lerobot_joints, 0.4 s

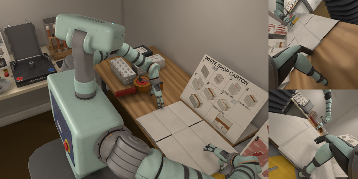R joints 53 48 -65 59 -61 71 60, 509 -199 30, 0 31 -95, 0 95 31, 81, tips 13 -18 99, 18 95 101, 3 95 102. L joints 76 55 -107 67 -50 52 72, 509 276 18, 0 14 -99, 1 99 14, 81, tips 13 13 102, 18 -91 103, 4 -91 104. Torso joints 276. Base. Camera -132 -599 997, 38 67 -64, 87 -49 0
{"right_j1.pos": 53.1, "right_j2.pos": 48.5, "right_j3.pos": -65.4, "right_j4.pos": 59.4, "right_j5.pos": -61.0, "right_j6.pos": 70.7, "right_j7.pos": 60.0, "right_grip.pos": 100, "right_thumb_x.pos": 13.0, "right_thumb_y.pos": -18.1, "right_thumb_z.pos": 99.1, "right_index_x.pos": 17.9, "right_index_y.pos": 95.2, "right_index_z.pos": 100.9, "right_middle_x.pos": 3.5, "right_middle_y.pos": 95.5, "right_middle_z.pos": 102.4, "left_j1.pos": 76.4, "left_j2.pos": 54.8, "left_j3.pos": -106.8, "left_j4.pos": 67.1, "left_j5.pos": -50.0, "left_j6.pos": 52.3, "left_j7.pos": 72.4, "left_grip.pos": 100, "left_thumb_x.pos": 12.7, "left_thumb_y.pos": 13.3, "left_thumb_z.pos": 102.2, "left_index_x.pos": 17.8, "left_index_y.pos": -91.4, "left_index_z.pos": 103.3, "left_middle_x.pos": 3.8, "left_middle_y.pos": -91.0, "left_middle_z.pos": 104.3, "t1.pos": 275.8, "forward.pos": 0.0, "left.pos": 0.0, "turn_left.pos": 0.0}

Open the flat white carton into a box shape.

{"right_j1.pos": 54.7, "right_j2.pos": 50.8, "right_j3.pos": -65.3, "right_j4.pos": 65.3, "right_j5.pos": -61.3, "right_j6.pos": 68.3, "right_j7.pos": 65.9, "right_grip.pos": 100, "right_thumb_x.pos": 12.4, "right_thumb_y.pos": -15.0, "right_thumb_z.pos": 100.4, "right_index_x.pos": 17.8, "right_index_y.pos": 95.1, "right_index_z.pos": 101.2, "right_middle_x.pos": 3.5, "right_middle_y.pos": 95.7, "right_middle_z.pos": 102.3, "left_j1.pos": 76.3, "left_j2.pos": 54.4, "left_j3.pos": -106.9, "left_j4.pos": 66.9, "left_j5.pos": -50.1, "left_j6.pos": 52.2, "left_j7.pos": 72.5, "left_grip.pos": 100, "left_thumb_x.pos": 12.8, "left_thumb_y.pos": 13.2, "left_thumb_z.pos": 102.3, "left_index_x.pos": 17.7, "left_index_y.pos": -92.0, "left_index_z.pos": 103.3, "left_middle_x.pos": 2.7, "left_middle_y.pos": -93.8, "left_middle_z.pos": 103.2, "t1.pos": 275.7, "forward.pos": 0.0, "left.pos": -0.1, "turn_left.pos": 0.0}
